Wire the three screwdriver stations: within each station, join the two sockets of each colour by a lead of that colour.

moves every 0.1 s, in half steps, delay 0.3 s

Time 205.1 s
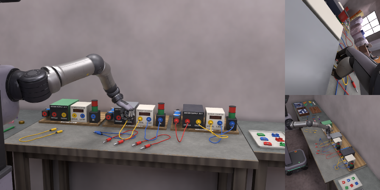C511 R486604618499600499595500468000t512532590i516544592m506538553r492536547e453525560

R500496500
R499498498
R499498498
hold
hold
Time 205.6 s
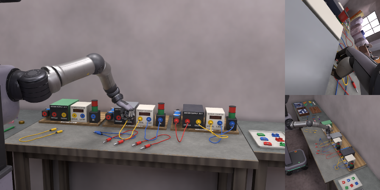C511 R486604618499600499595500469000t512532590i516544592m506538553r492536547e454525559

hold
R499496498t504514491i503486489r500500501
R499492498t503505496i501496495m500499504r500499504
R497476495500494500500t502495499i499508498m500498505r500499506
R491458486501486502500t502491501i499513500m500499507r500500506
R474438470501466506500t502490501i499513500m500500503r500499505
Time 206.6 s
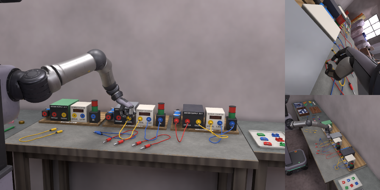C511 R486599616499600500597501476008t514524591i515555591m506536559r492535553e456519555

R403520420494388519500
R415546435493400517500
R434564452494416514500
R459568471494438510500
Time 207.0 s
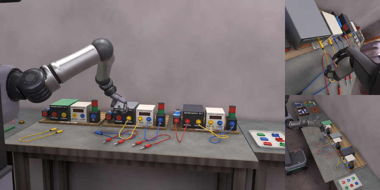C511 R474592604491599497596510526011t514523591i514557592m506536562r492534555e466509534

R477562485495458507500
R489546492
R496530497498490501500
R497516499
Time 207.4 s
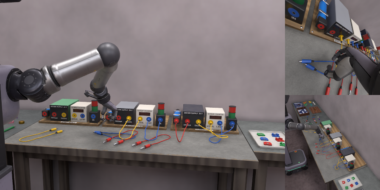C511 R462601595487598487569519569011t514523591i514557592m506536562r492534555e473513523

hold
hold
hold
R489512492511496490500
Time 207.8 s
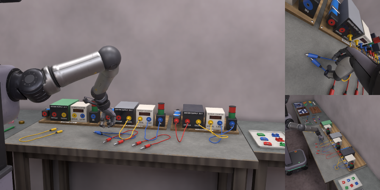C511 R461607594487598484562521576011t514523591i514557592m506536562r492534555e474516524

R480526485521492483500
R471538481528490480500
R472538485527492482500
R480530490519494489500
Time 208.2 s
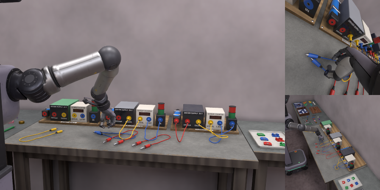C511 R461608594488598485562519576011t514523591i514557592m506536562r492534555e474516525

R488520495
R495510498
hold
hold
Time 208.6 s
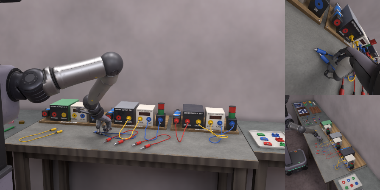C511 R457614592499600498559502581011t514523591i514557592m506536562r492534555e476522524

hold
hold
hold
hold
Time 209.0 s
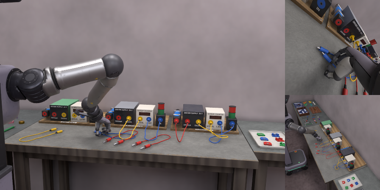C511 R457615591499600500558500581011t514523591i514557592m506536562r492534555e476523524

R498500501
hold
hold
hold
R498498501
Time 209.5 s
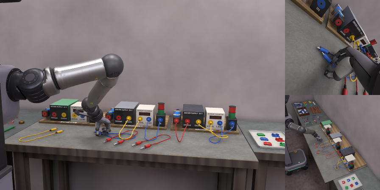C511 R457615592499600500558500581011t514523591i514557592m506536562r492534555e476523524

Rt500505500i500495500
hold
Ri501495500
Ri501495500
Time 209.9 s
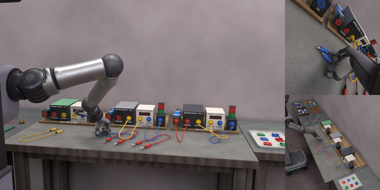C511 R457616592499600500558500581011t514523591i514557592m506536562r492534555e476523524

Ri501495500
Rt500501500i500495500
Rt500502500i500495500
Rt500503500i500495500
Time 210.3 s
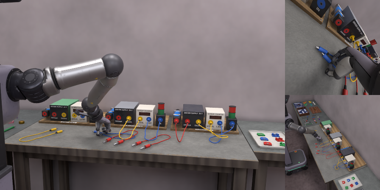C511 R457615592499600500558500581003t515527591i515551592m506536562r492534555e476523524

Rt500504499i501495499
Rt500502499i500497499
Rt501507496i502493495m500500498r500500498
Rt501511494i502489493m500500497
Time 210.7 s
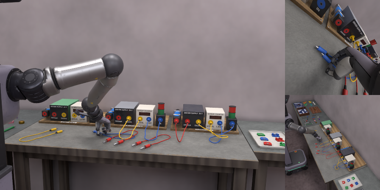C511 R457615592500600500558500581000t514529591i515546592m506536562r492534555e476523524

Rt502513493i503488492r500500497
Rt502512494m500500497
Ri502489493m500500497r500500498
Rr500500498
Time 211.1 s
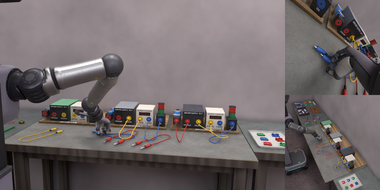C511 R457615592499600500558500581000t514531590i517544592m506536561r492534554e476523524

Rm500500497r500500498
hold
Rm500500497r500500498
hold
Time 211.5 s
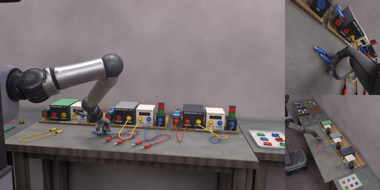C511 R457615592499600500558500581000t514531590i516543591m506536557r492534551e476523524

hold
Rm500501499r500501498
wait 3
Rm500501499r500501499
hold
hold
R498484501502502499500
R496462502502506499500e501488484
R487430504502522499500e494472492
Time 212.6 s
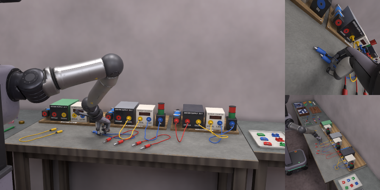C511 R457615592499600500558500581000t514531590i516543591m506538552r492536547e476523524

R473404509500542500500e481452511
R442396522500566500500
R412406534500586500500
R382440546500600500500
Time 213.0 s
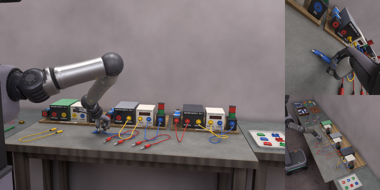C511 R457611592500600501562500579000t514531590i516543591m506538552r492536547e476521523

R365474557500606500500
R363508571501606502500
R373530582501600502500
R404544587501582502500
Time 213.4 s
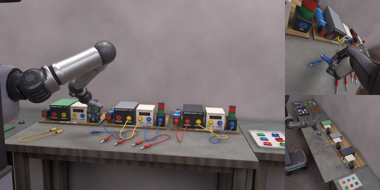C511 R446595597500600501589499545000t514531590i516543592m506538552r492536547e465510537

R438548582501562502500
R469540564503540501500
R489528546
R497514526502508499500
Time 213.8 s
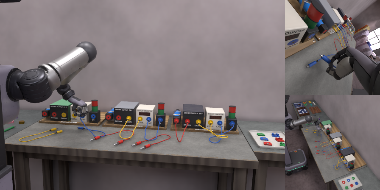C511 R425598610501600501599500490000t514531590i516543592m506538552r492536547e442514563

R500506513
hold
hold
hold
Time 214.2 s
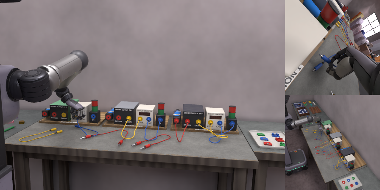C511 R422604619501600502596500472000t514531590i516544592m506538552r492536547e434523570

R500498500
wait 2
R499498507503502501500
R500496513503504501500
R499496521
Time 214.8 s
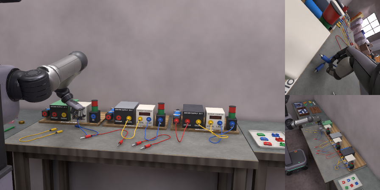C511 R422604620501600502596500472000t514531590i516544592m506538552r492536547e433523571

R501498524
R502498526500502500500
R502498528
R502498521
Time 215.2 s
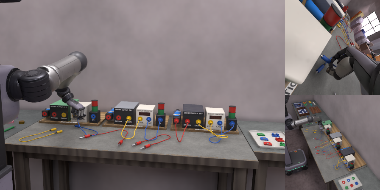C511 R422604622500600503596500471000t514531590i516544592m506538552r492536547e432524571

hold
hold
hold
hold
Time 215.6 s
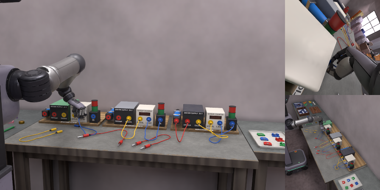C511 R422604626500600502595500470000t513531590i516544592m506538552r492536547e430526572

R497496512t504515492i503486490
R495496518t504515491i503485489
R494496523t505516491
R494496525i504484488
hold
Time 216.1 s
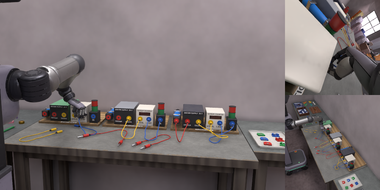C511 R423604626500600502595500470000t512531590i516544592m506538552r492536547e430527573

hold
R498498519
hold
R499498512
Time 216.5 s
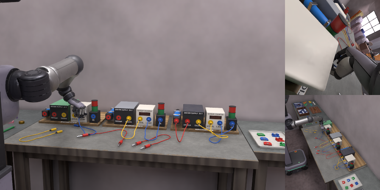C511 R422604627500600502595500469000t512533590i516545592m506538552r492536547e428528573

R503498505
R503500501
R504500498
hold
hold
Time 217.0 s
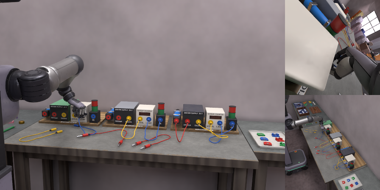C511 R422604627500600502595501470000t512533591i516545592m506538552r492536547e428527573

R500498500
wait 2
Rt504515490
R499494498t503510493i502489492m500499503r500500502
R500480496500494500500t502501498i500500497m500499505r500498505
R503464492500486500500t502494500i499509499m500499508r500497506
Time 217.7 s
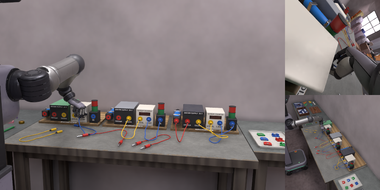C511 R422604627500600503595501470000t513532591i516544592m506538552r492536547e430527573

R512444483500464500500t502493500i499510500m499501506r500498506
R525432470499444498500i499509500m500500502r500500505
R547440459499420498500t500497500i499503500m500500502
R563460451497406499500m500499502
